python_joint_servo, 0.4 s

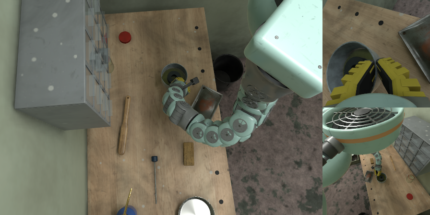R joints 86 -5 -27 24 -93 -24 -70, 221 -207 988, -63 -14 -77, 9 96 -25, 1. Torso joints 870. Camera 565 -49 1980, -20 -16 -97, -64 77 1
arm.servo_j([1.506, -0.096, -0.466, 0.421, -1.624, -0.415, -1.213])
arm.gripper.move(0.001)
torso.move(0.870)

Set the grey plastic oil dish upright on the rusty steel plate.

arm.servo_j([1.357, -0.130, -0.528, 0.443, -1.706, -0.470, -0.913])
arm.gripper.move(0.000)
